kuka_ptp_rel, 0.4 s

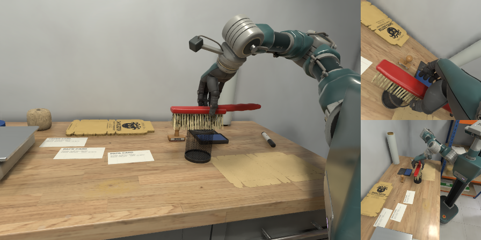R joints 144 62 -117 135 -96 103 -72, 404 -239 159, 4 -3 -100, 71 -70 5, 58, tips 14 10 124, 21 83 125, 4 83 125, -13 83 122, -29 85 110. Torso joints 617. Camera 167 353 296, 46 -84 -28, -87 -50 8

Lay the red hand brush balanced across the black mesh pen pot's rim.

PTP_REL {A1 0.62, A2 0.05, A3 0.53, A4 -0.39, A5 0.77, A6 0.53, A7 -0.63}
GRIP(61.5)
